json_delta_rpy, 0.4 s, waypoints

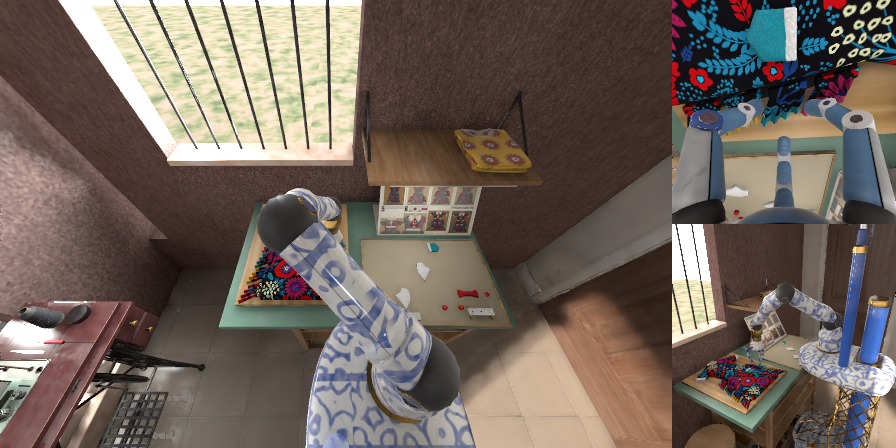R 473 178 77, 1 3 -100, 84 -55 -1, 54, tips 0 -35 147, 30 18 147, -30 18 147. Base. Head 0 52. Camera 16 151 829, 62 0 -78, 0 -100 0

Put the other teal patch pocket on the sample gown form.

{"arm": {"position": {"x": -4.3, "y": -148.8, "z": -10.6}, "rotation": {"roll": 0.7, "pitch": -0.7, "yaw": 13.9}, "thumb": {"thumb_x": 0.0, "thumb_y": -0.1, "thumb_z": 0.0}, "index": {"index_x": -0.4, "index_y": -0.3, "index_z": -0.1}, "middle": {"middle_x": 0.0, "middle_y": -0.1, "middle_z": -0.1}}, "base": {"forward": 0.1, "left": 0.0, "turn_left": 0.0}, "head": {"pan": 0.1, "tilt": 0.0}}
